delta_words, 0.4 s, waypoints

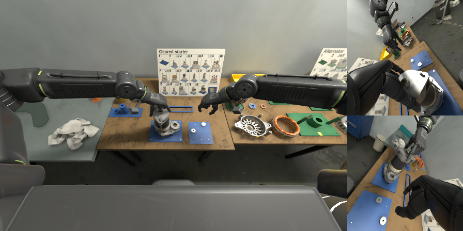R 151 446 319, 0 100 0, -95 0 32, 21, tips 13 16 104, 13 63 105, 6 37 62, -9 34 55, -18 33 50. L -58 433 306, 0 100 0, -97 0 -26, 55, tips 13 7 104, 13 -83 106, 5 -38 52, -9 -36 47, -18 -35 42. Base. Head 0 56. Camera 626, 0 83 56, 100 0 0

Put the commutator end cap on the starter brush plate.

R left 12 down 39 near 7 ccw 18 open 1t500500500i500500500m500500500r500500500l500500500 L left 1 up 17 tipaway 0 open 1t500500500i500500500m500500500r500501500l500500500 B500500500 E500499
